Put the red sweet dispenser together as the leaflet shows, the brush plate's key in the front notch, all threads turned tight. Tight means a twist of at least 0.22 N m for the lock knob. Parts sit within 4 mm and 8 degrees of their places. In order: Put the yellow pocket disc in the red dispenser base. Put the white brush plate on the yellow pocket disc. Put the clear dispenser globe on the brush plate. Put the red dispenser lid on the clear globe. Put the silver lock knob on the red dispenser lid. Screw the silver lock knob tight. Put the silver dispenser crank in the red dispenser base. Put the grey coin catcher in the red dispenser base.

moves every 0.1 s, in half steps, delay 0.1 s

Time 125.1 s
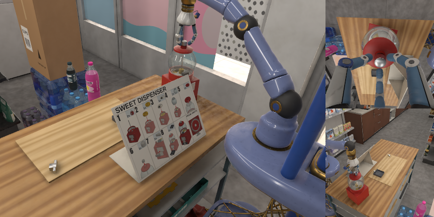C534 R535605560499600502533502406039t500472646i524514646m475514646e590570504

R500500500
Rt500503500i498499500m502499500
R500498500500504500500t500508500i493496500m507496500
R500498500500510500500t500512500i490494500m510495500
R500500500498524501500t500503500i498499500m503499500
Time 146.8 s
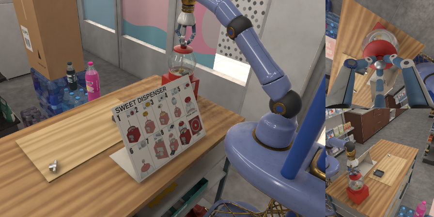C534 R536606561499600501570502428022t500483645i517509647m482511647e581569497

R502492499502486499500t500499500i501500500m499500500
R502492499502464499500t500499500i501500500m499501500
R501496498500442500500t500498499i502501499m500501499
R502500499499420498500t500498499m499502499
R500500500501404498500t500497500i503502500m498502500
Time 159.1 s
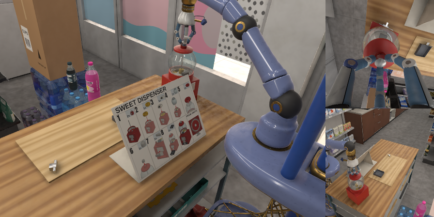C534 R536606560499600501408500460024t500481647i520511647m484510647e588570503

R500500500499604502500t500515492i478489488m517489489
R500500500501604502500m517490490
R498498501501604502500i479490489m516491491
R498498501499604502500
R498500501499604502500
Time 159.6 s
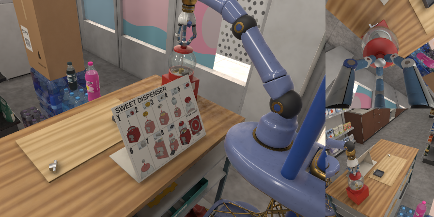C534 R536606560499600502417498555022t500481646i518509646m485508646e587569502

R498500501499606502500
R498498501499604502500
R499498502499604502500
R497498503501604502500
R497498503501604502500
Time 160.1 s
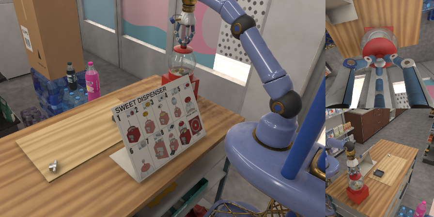C534 R536606560499600501502499600022t500480646i518509646m484507646e586569500

R499498502499604502500i482490490
R499498502499604502500
R499498502501604502500
R499498502501604502500
R499498504501604502500
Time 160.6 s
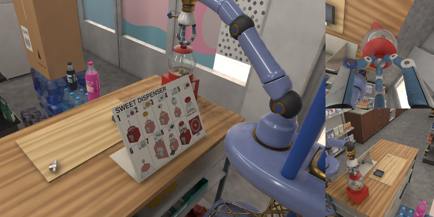C534 R536606560499600501585500552022t500481646i517509646m484508646e584569499

R499498504501604502500
R499498504501606502500i480493490m516487490
R501498504501606502500
R501498504501598502500i479497490m514482490
R502498501500560500500i478500491m512478490
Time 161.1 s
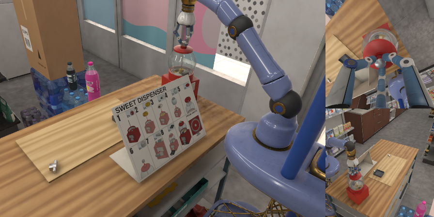C534 R535606560499600501589502455021t500483645i519504646m487515646e582569498

R500498500500522500500t500512495i481504493m508476491
R500500500500494500500t500512494i479505492m508474490
Ri479506492m508473490
Ri479506492
Rt501513494i479506492m510474489
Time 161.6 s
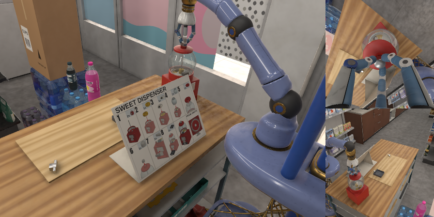C534 R536606560499600501577502437021t500483645i517503646m487516646e582569498

hold
Rt501517491i475504488m515469483
R498500499500504500500t501520489i471502485m519466479
Rt501521488
R498500499500504500500t501521489i471502485m518466480
